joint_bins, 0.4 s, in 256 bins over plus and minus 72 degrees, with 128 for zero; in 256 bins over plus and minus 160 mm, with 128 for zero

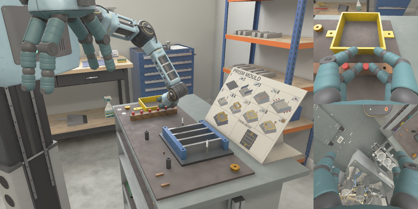R joints -43 133 60 104 -59 90 138, 429 -195 456, 0 0 -100, 0 100 0, 112, tips 19 -66 131, 19 66 131, -19 66 131, -19 -66 131. L joints 51 73 -105 80 -122 87 71, 191 620 71, -58 57 -57, 70 71 0, 29, tips 18 23 131, 19 -22 131, -19 -12 129, -19 13 129. Torso joints 890. Base. Camera 709 -457 539, -44 82 -37, 89 46 -3

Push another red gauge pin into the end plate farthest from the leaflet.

128 128 128 128 128 128 128 255 128 128 128 128 128 128 128 128 128 128 128 128 134 139 131 147 126 135 108 66 128 128 128 128 128 128 128 128 128 128 128 128 128 128 128 128
